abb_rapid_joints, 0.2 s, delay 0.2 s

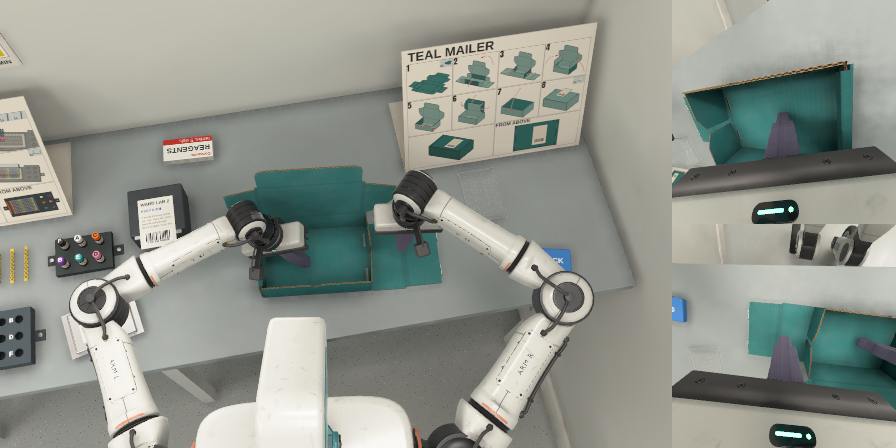R joints 108 42 -98 95 -77 93 -126, 481 -210 103, 0 0 -100, 2 100 0, 0. L joints 88 25 -90 89 -81 70 -119, 487 -2 17, -1 -37 -93, 2 93 -37, 0. Torso joints 296. Base. Camera -2 -46 1427, 38 -2 -93, -6 -100 0
T_ROB_R: MoveAbsJ [107.6,42.2,-97.7,95.2,-76.9,93.0,-126.5], vmax, fine, tool0;
T_ROB_R: g_MoveTo 0.0;
T_ROB_L: MoveAbsJ [88.1,25.1,-89.8,88.9,-81.1,70.1,-119.3], vmax, fine, tool0;
T_ROB_L: g_MoveTo 0.0;
Set_torso [296.2];
Set_base [0.0,0.0,0.0];

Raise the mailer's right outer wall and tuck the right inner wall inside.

T_ROB_R: MoveAbsJ [102.0,51.3,-101.0,97.5,-83.7,88.7,-133.5], vmax, fine, tool0;
T_ROB_R: g_MoveTo 1.3;
T_ROB_L: MoveAbsJ [87.9,25.3,-91.1,88.8,-81.1,68.5,-119.9], vmax, fine, tool0;
Set_torso [297.2];
Set_base [-0.1,0.0,0.0];
